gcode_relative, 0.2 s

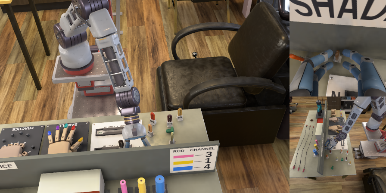R 902 287 41, 69 9 -72, 14 -99 1, 24, tips 18 -20 147, 18 20 146, -18 21 146, -18 -20 146. Camera 1620 322 1077, -72 1 -69, 6 100 -5

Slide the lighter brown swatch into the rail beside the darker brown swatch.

G91 G1 X-0.1 Y-0.1 Z-3.3 A0.0 B0.0 C0.0 S24.1
